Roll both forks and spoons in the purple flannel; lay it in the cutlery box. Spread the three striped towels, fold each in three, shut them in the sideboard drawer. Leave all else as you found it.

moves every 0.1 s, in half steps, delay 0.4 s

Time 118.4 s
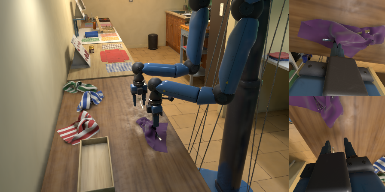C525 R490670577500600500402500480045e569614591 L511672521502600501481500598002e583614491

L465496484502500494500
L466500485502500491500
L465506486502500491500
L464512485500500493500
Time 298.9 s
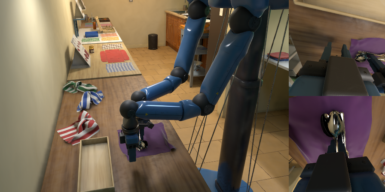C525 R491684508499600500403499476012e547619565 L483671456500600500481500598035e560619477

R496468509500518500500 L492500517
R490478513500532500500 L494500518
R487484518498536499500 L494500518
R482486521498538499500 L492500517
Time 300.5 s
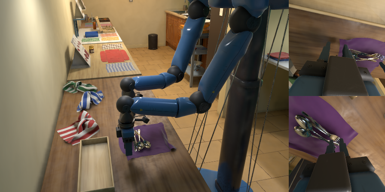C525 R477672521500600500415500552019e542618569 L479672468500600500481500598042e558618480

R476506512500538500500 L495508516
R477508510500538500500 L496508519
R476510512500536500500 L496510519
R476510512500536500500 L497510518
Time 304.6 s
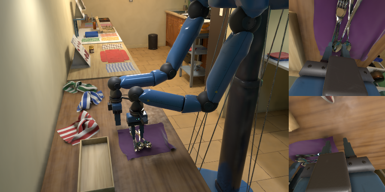C525 R460678539500600500481500598041e533615573 L489675499500600500598500520030e569623490

hold
hold
hold
L500502503500500500484
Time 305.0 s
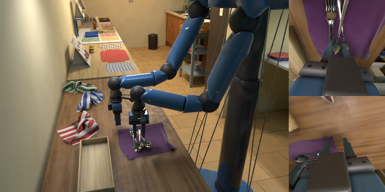C525 R460678539500600500481500598041e533615573 L491675502500600500600500505030e570623490

L501506506
L500512510
L499518514
L499518512
L500516507
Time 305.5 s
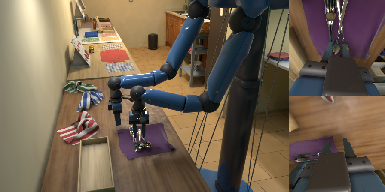C525 R460678539500600500481500598041e533615573 L491676502500600500600500504030e570623490

L499516504
L502516501
L500514500
L500512500
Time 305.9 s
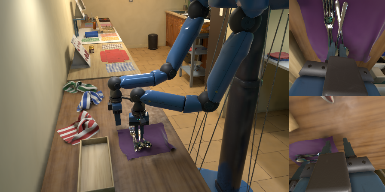C525 R460678539500600500481500598041e533615573 L491680505500600500600500504014e569623491

L500508500
L503506500
L503506500
hold
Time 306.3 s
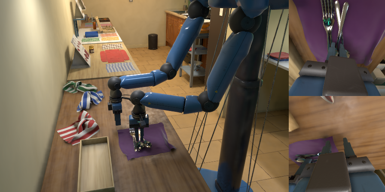C525 R460678539500600500481500598041e533615573 L491683505500600500600500504014e569623491

hold
hold
hold
L503506500500500500497
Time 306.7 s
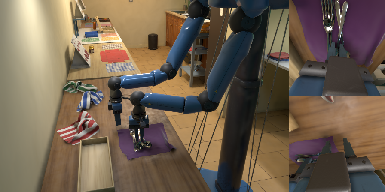C525 R460677539500600500481500598041e533615573 L491683505500600500600500504014e569623491

hold
hold
hold
L502506497498500499497
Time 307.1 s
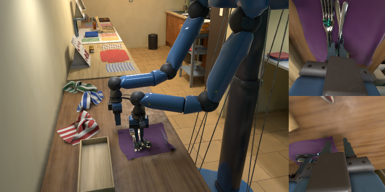C525 R460678539500600500481500598041e533615573 L491683505500600500600500504014e569623491

hold
L500502500500500500497
hold
hold
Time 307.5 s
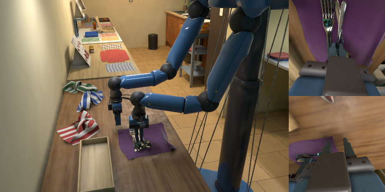C525 R460677539500600500481500598041e533615573 L491684505500600500600500504007e569623491

L501502498500500500507
hold
hold
hold
hold
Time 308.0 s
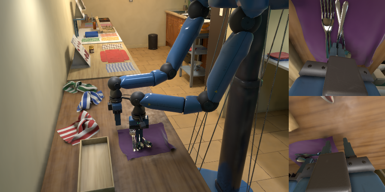C525 R460677539500600500481500598041e533615573 L491684505500600500600500504006e569623491

L500498500
L500494500500498500500
L500490500
L502486501500494500500
L503486502500488500500
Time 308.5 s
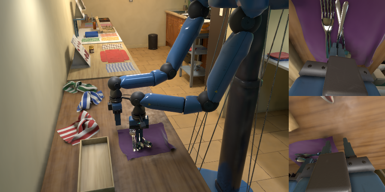C525 R460677539500600500481500598041e533615573 L491684505500600500600500504006e569623491

L506488502500484500500
L508492503500482500500
L511494506500480500500
L512496504500478500500
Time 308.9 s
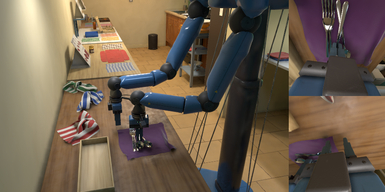C525 R460678539500600500481500598041e533615573 L491682505500600500600500508006e570623491

L512500504500478500500
L512502504500480500500
L512502504500482500500
L508502503500488500500
